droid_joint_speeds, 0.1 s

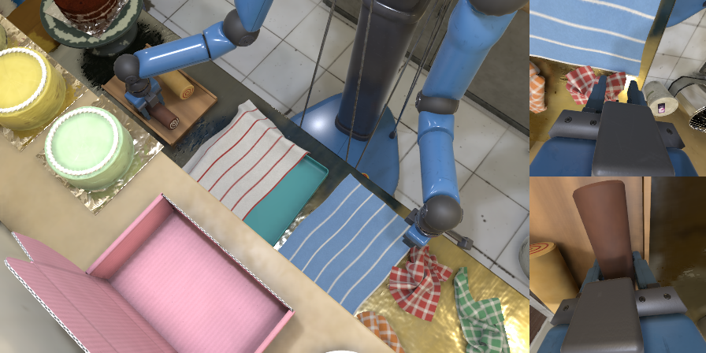R joints 40 16 77 0 -93 -121, 428 -504 844, 0 0 -100, 99 -15 0, 53. L joints 22 0 112 0 -112 -123, 403 347 929, 0 0 -100, -98 20 0, 40. Torso joints 766. Base. Camera 769 198 2078, -25 -22 -94, -53 85 -5

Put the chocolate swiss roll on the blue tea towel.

[0.00, 0.00, 0.03, 0.00, -0.03, 0.00, 0.46, 0.00, 0.00, 0.00, 0.00, 0.00, 0.00, 0.57, 0.000, 0.000, 0.000, 0.00]
